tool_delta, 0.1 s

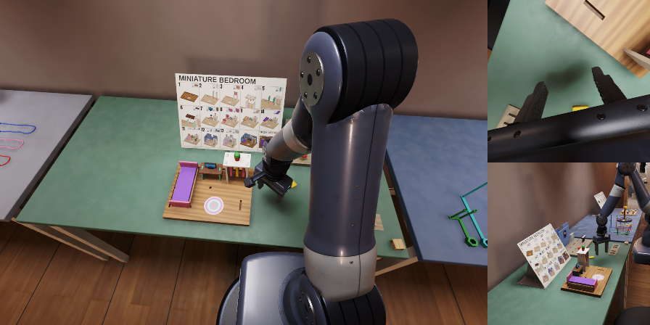R 87 686 354, -1 100 -1, -72 0 69, 67. Base. Head 5 55. Camera 787, 0 82 57, 100 0 0

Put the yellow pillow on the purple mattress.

R440492516500499511500 B500500500
